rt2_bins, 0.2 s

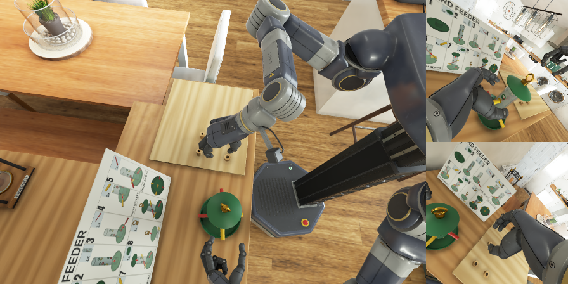R 502 -11 287, 0 0 -100, 100 0 0, 40, tips 15 19 124, 24 74 125, 6 74 125, -10 40 66, -21 39 59. L 507 230 178, -26 -90 -34, -96 28 -1, 70, tips 15 -4 124, 24 -89 125, 7 -89 125, -10 -40 66, -21 -39 60. Base. Camera 560 207 829, -7 -42 -91, -99 10 3

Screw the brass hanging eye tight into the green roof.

1 128 128 128 128 128 128 148 128 128 128 128 128 128 128 128 128 128 128 128 128 128 128 128 128 128 128 128 128 68 128 128 128 128 128 128 128 128 128 128 128 128 128 128 128 128 128 128
